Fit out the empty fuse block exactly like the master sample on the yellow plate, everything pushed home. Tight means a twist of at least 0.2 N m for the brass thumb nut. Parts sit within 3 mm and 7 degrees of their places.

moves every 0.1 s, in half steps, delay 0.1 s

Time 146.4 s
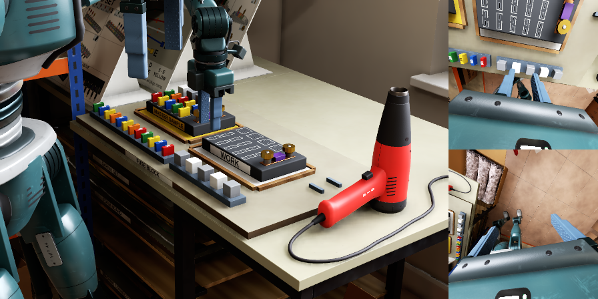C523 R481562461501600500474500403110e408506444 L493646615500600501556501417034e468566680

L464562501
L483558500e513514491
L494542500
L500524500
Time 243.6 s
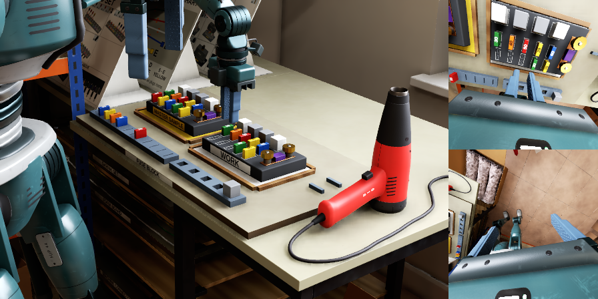C523 R481562461501600500474500403110e408506444 L504646636500600500558500418018e458561685

L409500563e402450519
L409500563e404450507
L409500565
L410500562
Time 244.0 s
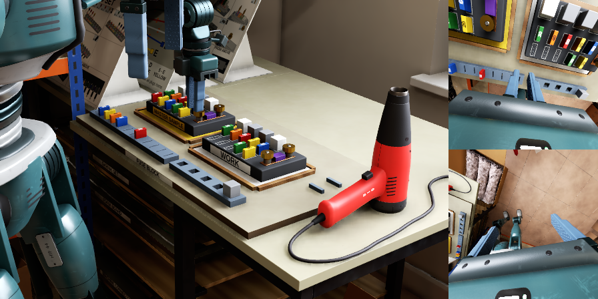C523 R481562461501600500474500403110e408507444 L482646652500600500558500418018e432546689

L409500563
L409500563500498500500e422446476
L410500562e432452473
L413500564e444454470
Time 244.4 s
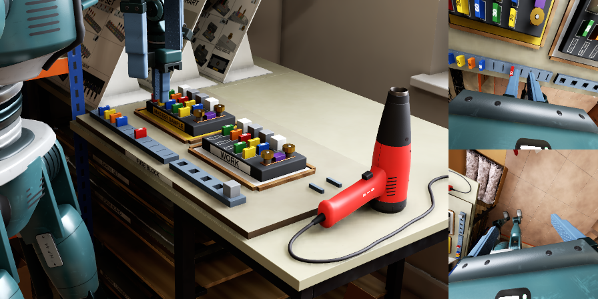C523 R481562461501600500474500403110e408507444 L462646666500600500558500419018e414534684

L414510561e460466475
L419528557e478486487
L439546543e497510503
L465556526e510534515
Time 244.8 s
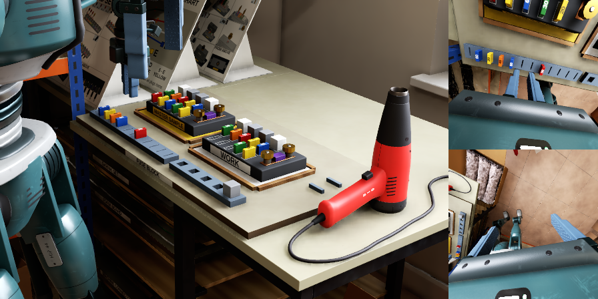C523 R481562461501600500474500403110e408507444 L444650679500600500558500419018e409530681

L485552512e514540518
L495536504e514530514
L500518500e507516508
L500506500e501506502
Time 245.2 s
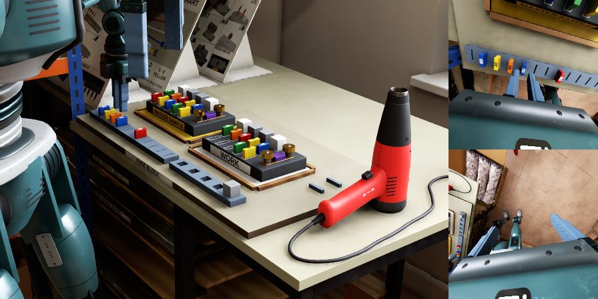C523 R481562461501600500474500403110e408506444 L440660681500600500558500419018e411537684

Le500502500
L500500500
hold
hold
L502510499
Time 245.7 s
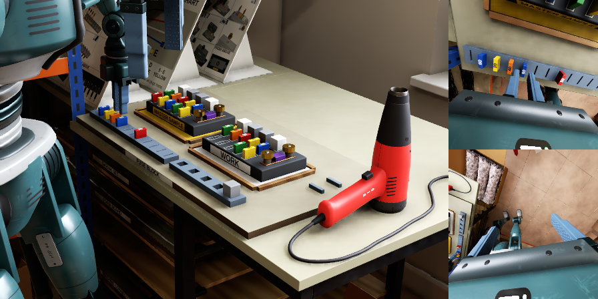C523 R481562461501600500474500403110e408507444 L440660681500600500558500419018e411537684

L502520499
L500526500
L500528500
L500524500500502500500
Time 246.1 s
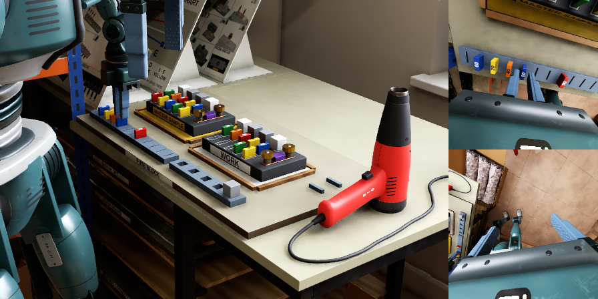C523 R481562461501600500474500403110e408507444 L441664681500600500558500419018e413540685

L501514502
L500506500
L500502500
hold
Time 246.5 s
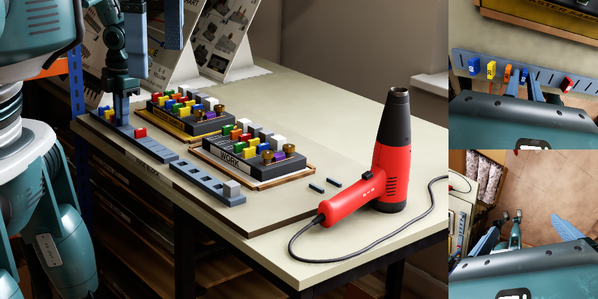C523 R481562461501600500474500403110e408507444 L441668681500600500558500418018e414543686

L500500500500500500482
hold
hold
hold
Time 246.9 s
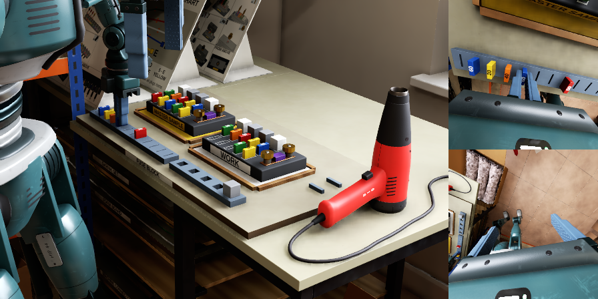C523 R481562461501600500474500403110e408507444 L441668681500600500558500418009e414543686

hold
hold
L500484500
L502466499e486472491
L512442491e481456484
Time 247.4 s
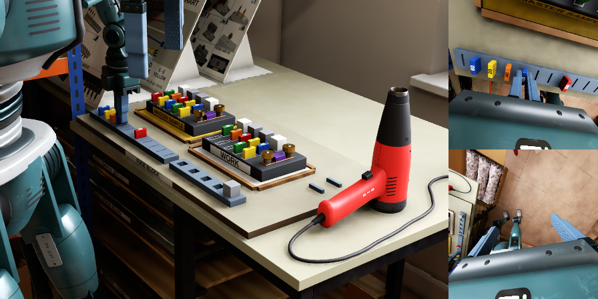C523 R481562461501600500474500403110e408507444 L441665681500600500558500418008e414542686

L529426480e481448479
L555438464e496470489
L575462450e515504505
L589482442e535530519
